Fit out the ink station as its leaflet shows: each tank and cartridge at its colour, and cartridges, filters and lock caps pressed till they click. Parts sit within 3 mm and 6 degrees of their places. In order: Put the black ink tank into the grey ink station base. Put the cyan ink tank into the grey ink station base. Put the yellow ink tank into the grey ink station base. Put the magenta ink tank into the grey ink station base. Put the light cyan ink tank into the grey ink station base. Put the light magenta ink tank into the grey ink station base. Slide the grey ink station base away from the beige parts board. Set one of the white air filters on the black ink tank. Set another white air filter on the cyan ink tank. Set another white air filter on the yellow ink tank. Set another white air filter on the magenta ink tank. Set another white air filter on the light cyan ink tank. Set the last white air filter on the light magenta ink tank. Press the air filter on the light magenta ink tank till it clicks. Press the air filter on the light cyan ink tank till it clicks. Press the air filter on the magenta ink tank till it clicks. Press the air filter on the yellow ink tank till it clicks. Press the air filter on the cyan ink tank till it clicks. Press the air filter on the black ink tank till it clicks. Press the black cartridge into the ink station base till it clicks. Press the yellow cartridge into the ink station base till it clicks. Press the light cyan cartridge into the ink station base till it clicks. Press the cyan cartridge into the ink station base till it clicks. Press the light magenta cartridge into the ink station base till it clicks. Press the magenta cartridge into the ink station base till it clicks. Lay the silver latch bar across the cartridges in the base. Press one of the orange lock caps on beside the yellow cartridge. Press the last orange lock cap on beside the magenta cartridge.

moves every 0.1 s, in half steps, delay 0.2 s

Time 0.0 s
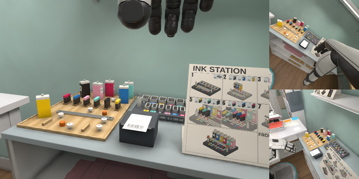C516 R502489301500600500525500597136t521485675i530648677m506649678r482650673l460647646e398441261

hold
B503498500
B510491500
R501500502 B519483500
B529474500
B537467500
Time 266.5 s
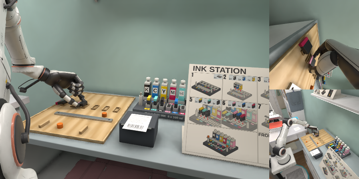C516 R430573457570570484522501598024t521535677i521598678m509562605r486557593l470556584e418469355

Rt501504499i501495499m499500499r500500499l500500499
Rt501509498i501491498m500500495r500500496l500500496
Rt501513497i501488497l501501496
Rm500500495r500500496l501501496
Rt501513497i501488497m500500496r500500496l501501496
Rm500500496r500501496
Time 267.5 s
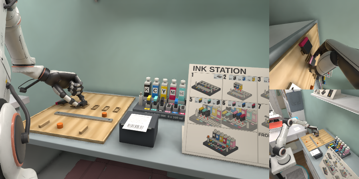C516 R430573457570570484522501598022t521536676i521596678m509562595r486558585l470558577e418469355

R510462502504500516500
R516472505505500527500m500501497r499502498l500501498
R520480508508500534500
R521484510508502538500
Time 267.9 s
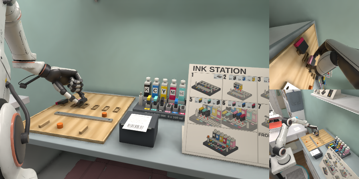C516 R431568458564575485522501598022t521536677i521596678m509562591r486559581l469559573e422464351

R521486510508502538500
R522488509509500540500
R522490507509500540500
R522490507509500540500
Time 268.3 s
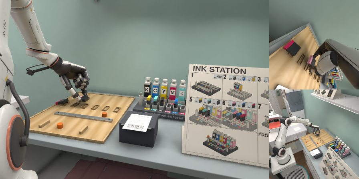C516 R434567461542590490522501598022t521536677i521596678m509563589r486560580l469560572e431457346

R522490509509500540500
R522490509511500539500
R524490508510500538500
R522492507508500534500
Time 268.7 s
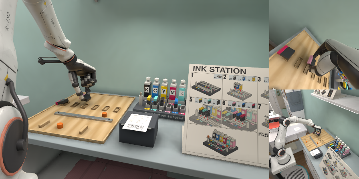C516 R437566463514599496521501598022t521536677i521596678m509563589r486560580l469560572e439453341

R519492506506500530500
R516494505507500528500
R513496504506500526500
R513498504506500524500
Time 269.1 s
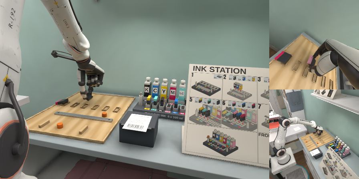C516 R439565466491600502521500598022t521536677i521596678m509563589r486560580l469560572e445452340

R513500504505500522500
R513502504505500522500
R513502504506500524500
R516502505507500528500
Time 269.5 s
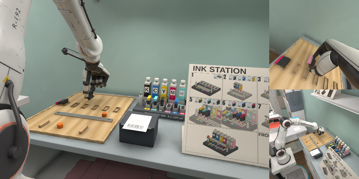C516 R441564467474596505520500598022t521536677i521596678m509563589r486560580l469560572e449453341

R516504505507500532500
R518506509507500537500
R519506511508500538500t500512497m500501500r500501499
R521506510509500540500
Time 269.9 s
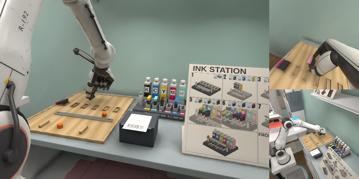C516 R443565469455589510520500598022t521536677i521596678m509563589r486560580l469560572e455456345

R518508509509502540500
R518508509508502538500
R516508510509500536500
R515506508507500532500
